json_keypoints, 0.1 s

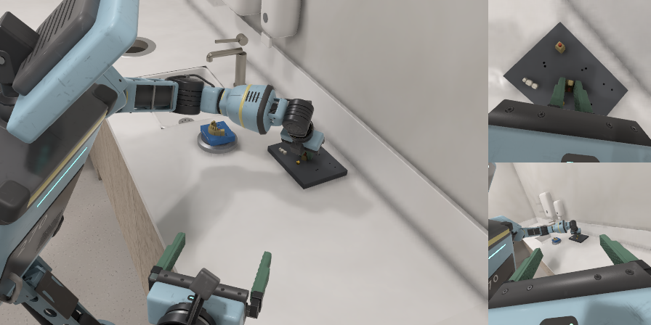R 488 -151 400, 3 100 -7, 100 -3 1, 110. L 540 615 36, 14 47 -87, 96 -29 0, 18. Base. Camera 604 -612 917, -16 78 -61, 97 23 5
{"right": {"points": [485.0, -270.7, 408.7, 423.4, -149.3, 399.8, 553.3, -152.8, 400.7]}, "left": {"points": [524.0, 558.8, 141.0, 558.6, 609.7, 36.2, 522.3, 620.5, 36.4]}, "base": [0.0, 0.0, 0.000]}

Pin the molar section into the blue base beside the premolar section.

{"right": {"points": [485.1, -270.7, 408.7, 423.4, -149.2, 399.8, 553.4, -152.8, 400.7]}, "left": {"points": [524.0, 558.8, 141.4, 550.0, 612.4, 36.8, 530.9, 618.1, 36.8]}, "base": [0.1, -0.1, 0.000]}
